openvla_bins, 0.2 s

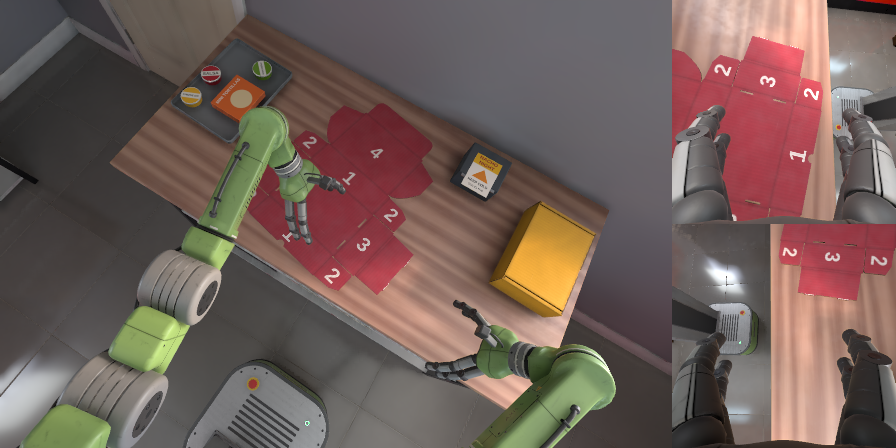R 245 246 773, -54 3 84, 51 -78 36, 126, tips 18 -74 147, 18 74 147, -18 74 147, -18 -74 147. L -39 -28 840, 36 57 73, -51 78 -36, 126, tips 18 74 147, 18 -74 147, -18 -74 147, -18 74 147. Base. Camera 947, 7 -31 -95

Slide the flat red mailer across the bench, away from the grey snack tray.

128 128 128 128 128 128 255 128 128 128 128 128 128 128 128 128 128 128 128 128 128 128 128 128 128 255 128 128 128 128 128 128 128 128 128 128 128 128 152 168 129
